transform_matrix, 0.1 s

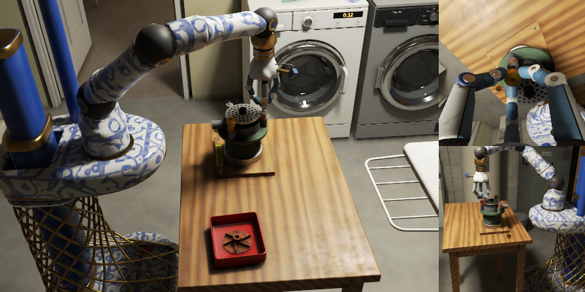R 541 31 1008, 1 0 -100, -88 -48 -1, 20, tips 0 -17 146, 17 9 146, -15 9 146. Base. Camera 410 -1197 1784, -1 80 -61, 100 -3 -4
matrix: 0.481 -0.877 0.008 0.541 -0.877 -0.481 0.000 0.031 0.004 -0.007 -1.000 1.008; gripper: 0.020; thumb: 0.000 -0.017 0.146; index: 0.017 0.009 0.146; middle: -0.015 0.009 0.146
base: 0.000 0.000 0.000

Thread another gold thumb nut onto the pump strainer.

matrix: 0.482 -0.876 0.008 0.541 -0.876 -0.482 0.000 0.031 0.004 -0.007 -1.000 1.002; gripper: 0.005; thumb: 0.001 -0.008 0.142; index: 0.002 0.002 0.138; middle: -0.003 0.003 0.140
